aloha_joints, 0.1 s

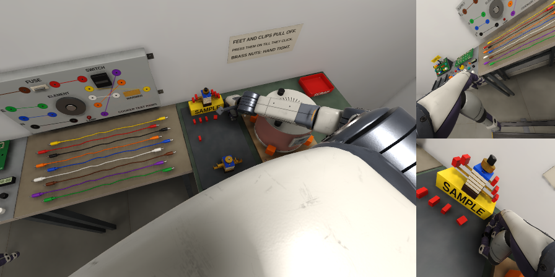R joints 7 52 -35 87 17 -42 57, 498 -424 789, 0 0 -100, 95 -31 0, 1, tips 17 35 106, 18 58 108, 6 43 68, -10 40 60, -21 40 55. L joints 45 97 -98 133 -1 -36 90, 319 380 932, 0 0 -100, -100 0 0, 96, tips 15 12 123, 21 -106 124, 4 -106 125, -13 -107 122, -28 -104 102. Torso joints 829. Base. Head -34 60. Camera 105 -37 1524, 41 -28 -87, -56 -83 0
[0.779, 1.698, -1.719, 2.319, -0.022, -0.623, 1.571, 1.00, 0.015, 0.012, 0.123, 0.021, -0.106, 0.124, 0.004, -0.106, 0.125, -0.013, -0.107, 0.122, -0.028, -0.104, 0.102, 0.124, 0.913, -0.605, 1.515, 0.303, -0.725, 0.998, 0.01, 0.017, 0.035, 0.106, 0.018, 0.058, 0.108, 0.006, 0.043, 0.068, -0.010, 0.040, 0.060, -0.021, 0.040, 0.055, 0.829, 0.000, 0.000, 0.000, -0.594, 1.052]

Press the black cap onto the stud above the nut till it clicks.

[0.779, 1.699, -1.719, 2.320, -0.024, -0.623, 1.572, 1.00, 0.015, 0.012, 0.123, 0.021, -0.106, 0.124, 0.004, -0.106, 0.125, -0.013, -0.107, 0.122, -0.028, -0.104, 0.102, 0.111, 0.920, -0.599, 1.539, 0.296, -0.737, 1.009, 0.00, 0.020, 0.048, 0.098, 0.021, 0.045, 0.100, 0.006, 0.043, 0.065, -0.010, 0.041, 0.058, -0.021, 0.040, 0.053, 0.829, 0.000, 0.000, 0.000, -0.596, 1.050]
